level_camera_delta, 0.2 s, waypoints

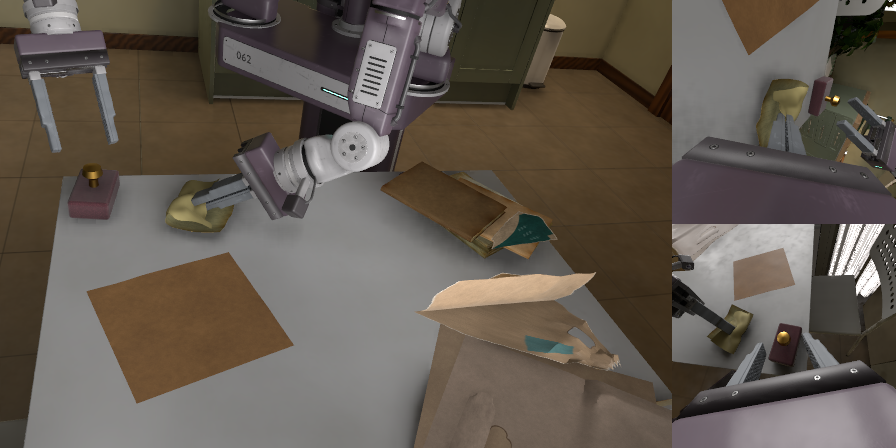R -286 468 735, 34 77 -54, -85 0 -53, 65. L -114 541 723, -80 58 15, -57 -81 10, 2. Camera 559, 10 61 79, 99 -16 0

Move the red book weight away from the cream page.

R501501499 L500502500500500499499
